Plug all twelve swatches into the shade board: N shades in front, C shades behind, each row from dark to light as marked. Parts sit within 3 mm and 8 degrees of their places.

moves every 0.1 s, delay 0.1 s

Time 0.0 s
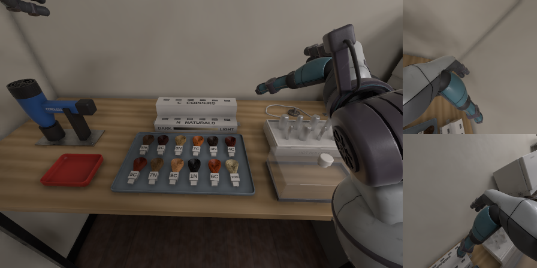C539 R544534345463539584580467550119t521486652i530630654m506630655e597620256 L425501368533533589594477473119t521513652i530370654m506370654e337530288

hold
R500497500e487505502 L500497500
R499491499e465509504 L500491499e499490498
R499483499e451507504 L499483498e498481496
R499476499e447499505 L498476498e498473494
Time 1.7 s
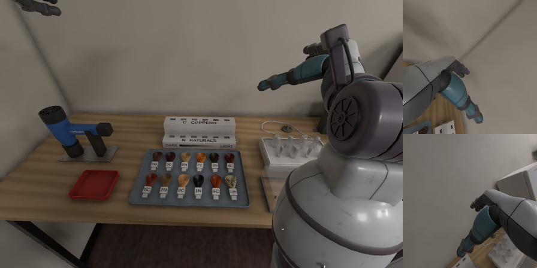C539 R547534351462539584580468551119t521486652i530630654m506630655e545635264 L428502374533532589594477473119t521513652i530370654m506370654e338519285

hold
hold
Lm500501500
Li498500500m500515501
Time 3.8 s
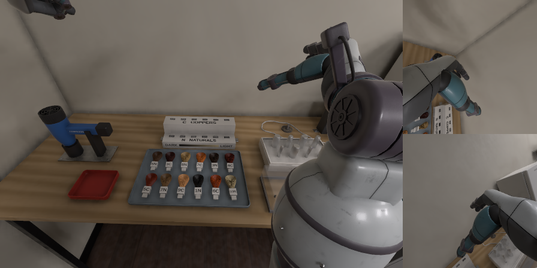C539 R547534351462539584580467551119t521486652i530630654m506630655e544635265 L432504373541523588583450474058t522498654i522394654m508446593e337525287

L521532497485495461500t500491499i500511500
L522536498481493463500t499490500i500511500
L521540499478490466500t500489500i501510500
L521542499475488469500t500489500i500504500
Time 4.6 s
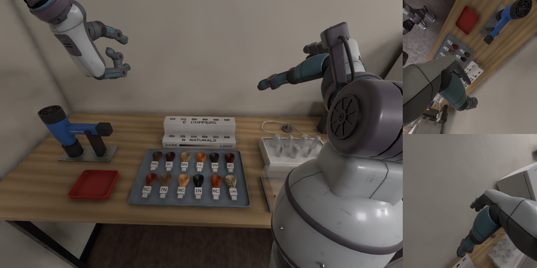C539 R547534351463539584580467550119t521486652i530630654m506630655e544635265 L449535371534531589497406534026t521476653i522414655m508446592e338525289

L515542499464476480500t500501500i500501500m500500501
L514542499462474481500t500498501m500500501
L512542501461472484500t500496500i500502500m500500501
L510542502460470487500t501482496i502516496m500500497
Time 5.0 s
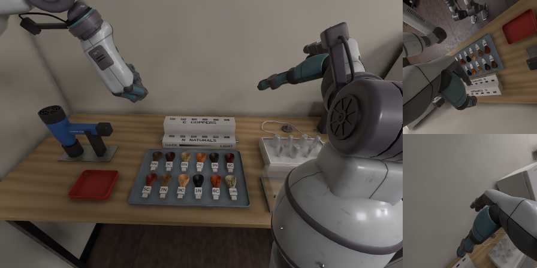C539 R547534351463539584580467550119t521486652i530630654m506630655e544635265 L455554370519565574453440565022t521473653i523415654m508446593e343510291

L510542503458468490500t500498500i500499500m500499500
L509543504457467493500m500500501
L508545505457467497500
L506547506457466500500e529498535
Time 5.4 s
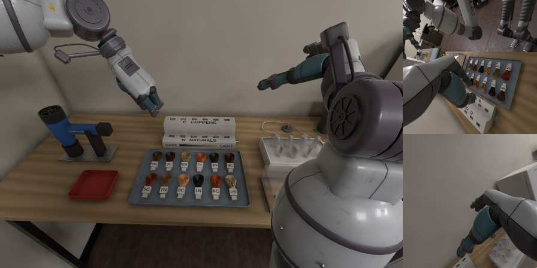C539 R547534351463539584580467550119t521486652i530630654m506630655e544635265 L459573369506595530417488555014t522466653i523418654m508446592e353500301

L505548506458467504500
L503548506459469507500
L503548505466476508500
L502547503475484508500
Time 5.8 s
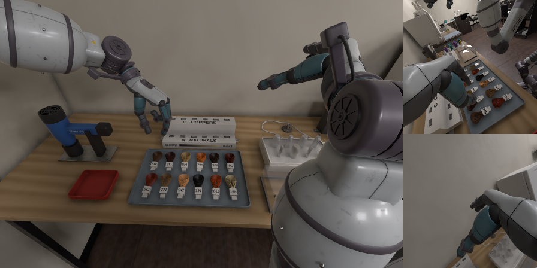C539 R547534351463539584580467550119t521486652i530630654m506630655e544635265 L462592369502595470401505511018t521469653i523415654m508446593e367499316

L501542501486492505500
L501536499494497502500
L500530498e504515509
L500524498e501514506
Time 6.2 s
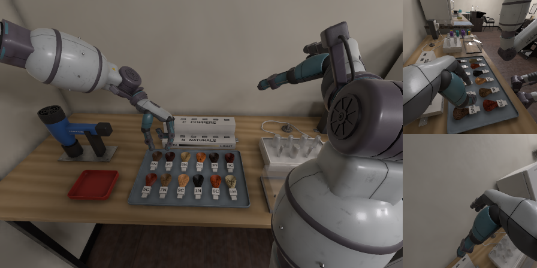C539 R547534351463539584580467550119t521486652i530630654m506630655e544634265 L462610368501584446400499495018t521469653i523415654m508446593e377504327

L499517499
L500511500
L500505500
L500503500
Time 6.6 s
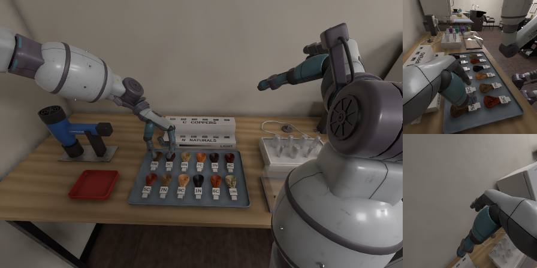C539 R547534351462539584580467551119t521486652i530630654m506630655e544635264 L462618368501585447400499495018t521469653i523415654m508446593e378509330

hold
hold
hold
L501501500
L502503500
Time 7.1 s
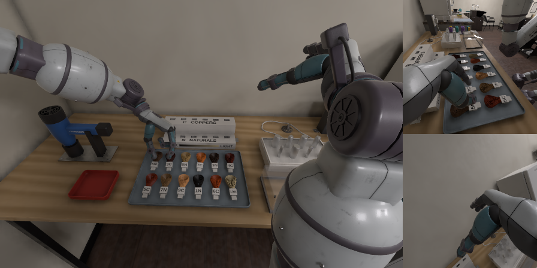C539 R547534351462539584580467551119t521486652i530630654m506630655e544635265 L462618368501585447400499495018t521469653i523415654m508446593e378509330

L503505500
L503505500
L503505500
L502505500500499500500
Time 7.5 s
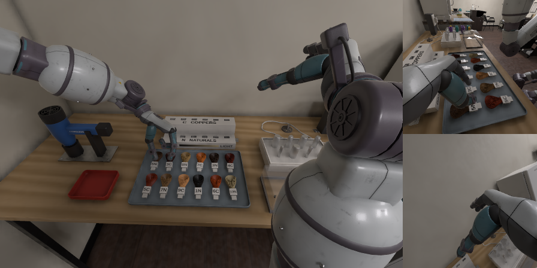C539 R547534351462539584580467551119t521486652i530630654m506630655e544635265 L463620368501585447400499495018t521469653i523415654m508446593e379510331

L502505500
L503505500
L503505500
L503505500
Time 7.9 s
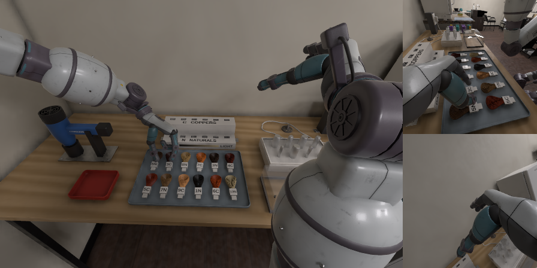C539 R547534351462539584580467551119t521486652i530630654m506630655e544635265 L464622368502585447400499494018t521469653i523415654m508446593e380510332

L503505500
L503505500
L504505500
L505504500
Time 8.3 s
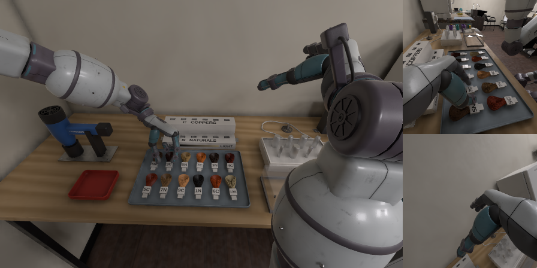C539 R547534351462539584580467551119t521486652i530630654m506630655e544635265 L466624368502585447400498495018t521469653i523415654m508446593e381511333

L505503501
L505502500
L504503500
L502505500
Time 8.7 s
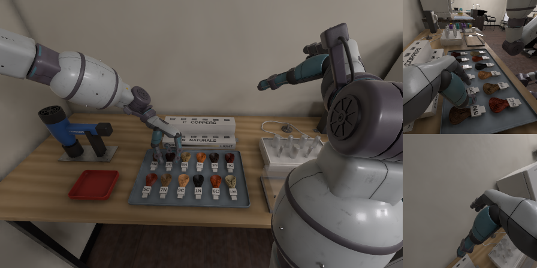C539 R547534351462539584580467551119t521486652i530630654m506630655e544635265 L468626368502585447400499495018t521469653i523415654m508446593e383512334

L500506500
L500506500
L500505500
L500505500
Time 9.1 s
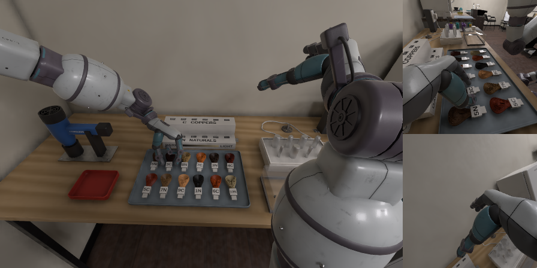C539 R547534351462539584580467551119t521486652i530630654m506630655e544635265 L468628368502585447400499495018t521469653i523415654m508446593e384513335

L500500500
hold
Lt499500500
hold
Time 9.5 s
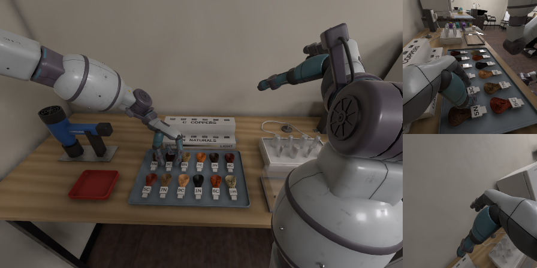C539 R547534351462539584580467551119t521486652i530630654m506630655e544635265 L468628368502585447400498495018t522469653i523415654m508446593e384513335

hold
hold
L500501500
L500502500
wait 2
Lt499497500i500502500
L500503500t499495500i500503500
hold
Lt499494500i500503501
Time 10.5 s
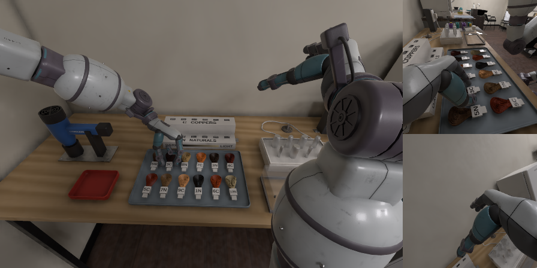C539 R547534351462539584580467551119t521486652i530630654m506630655e544635265 L468628369502585447400498495016t522468654i523417654m508446593e384513335

Lt499495500i500503501
Lt499495500i500505500
Lt499495500i501507500
Lt499494500i501507500
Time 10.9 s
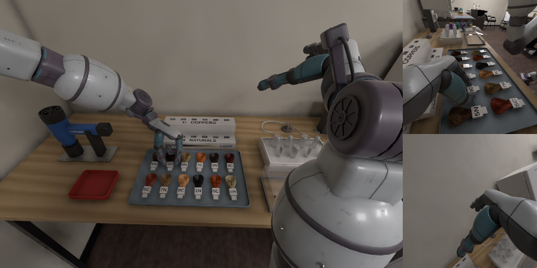C539 R547534351462539584580467551119t521486652i530630654m506630655e544635265 L469628369502585447400499494009t523463654i523420655m508446593e384513335

Lt499496499i500504499
Lt500491497i501508497m500500497
Lt500487495i502513495m500501496
Lt500486496i502513496m500500496
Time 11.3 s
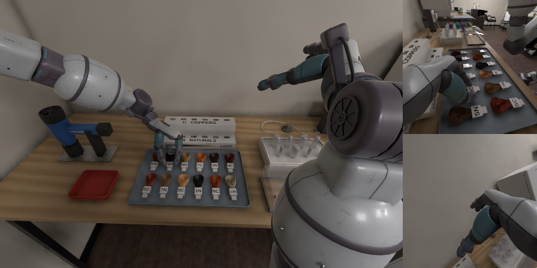C539 R547534351462539584580467551119t521486652i530630654m506630655e544635265 L468628369502585447400499494007t523461654i524422655m508446591e384513335

Lt500486496i502513496m500500496
Lm500500496
Lm500500496
hold
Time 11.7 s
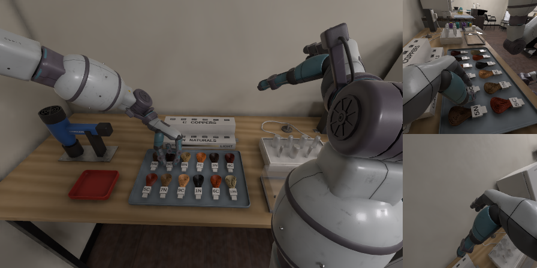C539 R547534351462539584580467551119t521486652i530630654m506630655e544635265 L468628369501585447400498494007t523461653i524423655m508446586e385513335

Lm500500496
hold
Lm500500496
hold
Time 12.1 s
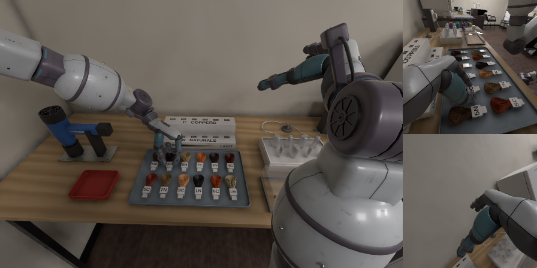C539 R547534351462539584580467551119t521486652i530630654m506630655e544635265 L468628369501585447400498494007t523461653i524423655m508446582e385513335

Lm500499498
hold
hold
L499499500
L499494500
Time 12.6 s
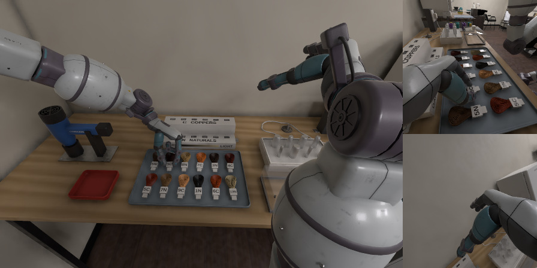C539 R547534351462539584580467551119t521486652i530630654m506630655e544635265 L468628369501585447400498494007t523461653i524422655m508445579e385513335

L500486499502500500500t501487497i501511497m500499499
L501479500505500500500t502492498i501507498
L500469503513500500500t502493499i500506499e478482480
L499460507520501500500m500500501e472475472
